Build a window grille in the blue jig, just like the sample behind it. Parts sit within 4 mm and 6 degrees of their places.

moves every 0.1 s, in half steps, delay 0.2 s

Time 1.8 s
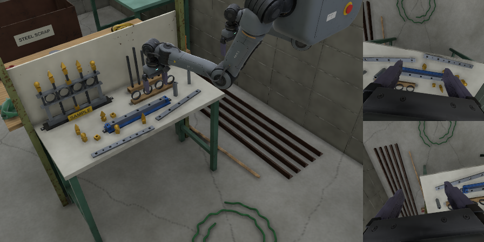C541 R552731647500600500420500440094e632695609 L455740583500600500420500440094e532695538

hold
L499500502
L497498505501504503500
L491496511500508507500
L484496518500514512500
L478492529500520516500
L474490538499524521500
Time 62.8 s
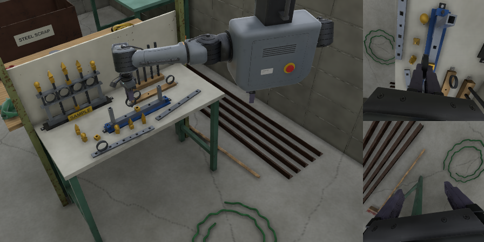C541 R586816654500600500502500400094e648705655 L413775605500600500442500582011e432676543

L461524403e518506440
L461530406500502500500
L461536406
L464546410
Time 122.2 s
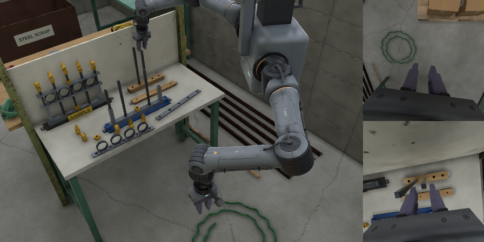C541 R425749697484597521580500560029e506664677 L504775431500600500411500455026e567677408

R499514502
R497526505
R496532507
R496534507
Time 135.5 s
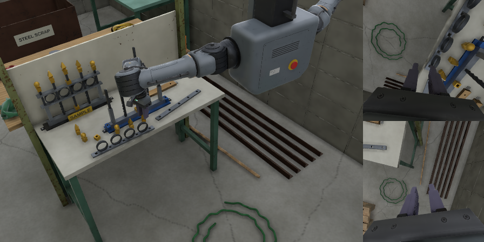C541 R601725698477597513549500587026e681657658 L435775573500600500423500563026e440677505

hold
hold
hold
hold
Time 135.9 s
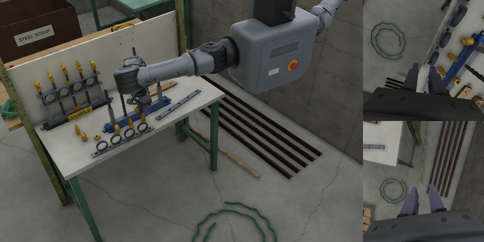C541 R604725697478597513551500586026e684657655 L435775576500600500424500565026e439677509

L475510499498504503500
L448520496495508504522
L428532496491512506500
L415542493489516510500
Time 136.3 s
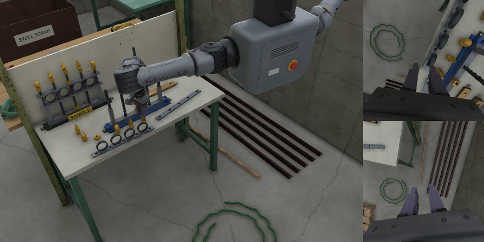C541 R604725697478597513551500586026e684657655 L432777575499600499425500567026e438677510

L417554487490520513500
L423564476490520513500
L437574473490518513500
R498500499 L452578475492518514500
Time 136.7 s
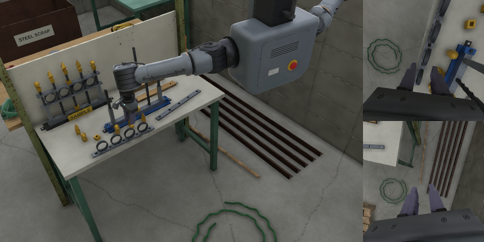C541 R604725697478597513551500586026e684656655 L414787573491599492435500576042e436680517

L468570483494514510500
L481554489496508507500
L491528495
hold
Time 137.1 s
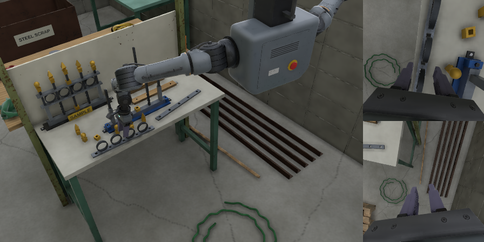C541 R604725697478597513551500586026e684656655 L404803569483598487444501583048e436685525

hold
L500500500
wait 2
L502500501
hold
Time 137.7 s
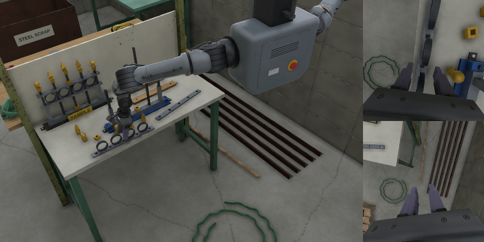C541 R603725697478597513551500586026e684656655 L404805568481597487444500583048e436687526

hold
hold
L498514499e499498509
L497528498
L495534497
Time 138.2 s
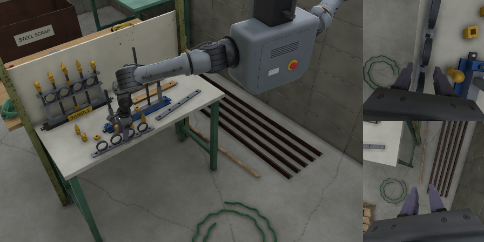C541 R603725697478597513551500586026e684656655 L404805568481597487444500583048e436687526

L496536495
L496530495
L496520500
L497510498
